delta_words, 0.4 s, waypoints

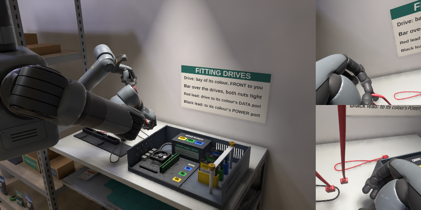R -84 521 1156, -24 92 31, 96 18 19, 26, tips 17 25 123, 25 68 124, 6 68 124, -13 40 67. L -133 334 1202, 32 95 -3, -29 7 -95, 0, tips 17 -38 107, 24 -50 109, 6 -45 65, -13 -42 58. Base. Camera 636, -1 34 94, 100 3 0

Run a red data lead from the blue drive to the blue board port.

R left 3 down 8 away 2 tipaway 1 close 1t500500500i500500500m500500500r500500500 L right 0t500497499i500503498m500500500r500501500 B500500500
